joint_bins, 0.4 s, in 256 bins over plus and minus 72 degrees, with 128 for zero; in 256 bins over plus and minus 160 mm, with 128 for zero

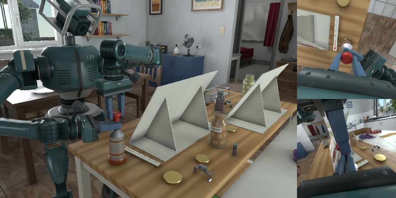R joints 64 34 -71 85 -31 40 -81, 525 26 139, 6 99 -9, 100 -6 0, 7. L joints 101 10 -85 67 -82 100 -107, 523 23 180, 0 0 -100, 25 -97 0, 34. Torso joints 343. Base. Camera 1181 -225 457, -83 47 -31, 49 87 1

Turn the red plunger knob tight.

128 128 128 128 128 128 128 1 127 128 130 128 126 129 78 0 128 128 128 128
